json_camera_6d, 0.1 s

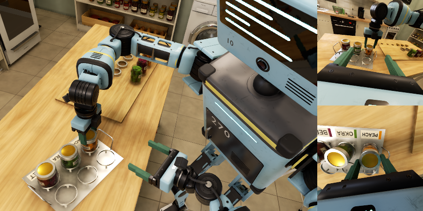R -254 106 828, -15 69 70, 32 -64 70, 58. L -48 149 680, -85 -34 40, 53 -54 66, 92. Base. Camera 786, 16 -70 -70
{"right": {"position": [-0.254, 0.106, 0.828], "rotation": [-0.934, -0.335, 0.127, 0.324, -0.638, 0.699], "gripper": 0.058}, "left": {"position": [-0.048, 0.149, 0.680], "rotation": [0.013, -0.769, -0.639, 0.525, -0.538, 0.659], "gripper": 0.092}, "base": [0.000, 0.000, 0.000]}

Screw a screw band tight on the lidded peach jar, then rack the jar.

{"right": {"position": [-0.254, 0.108, 0.830], "rotation": [-0.934, -0.335, 0.127, 0.324, -0.638, 0.699], "gripper": 0.068}, "left": {"position": [-0.048, 0.149, 0.680], "rotation": [0.013, -0.769, -0.639, 0.525, -0.539, 0.659], "gripper": 0.092}, "base": [0.000, 0.000, 0.000]}
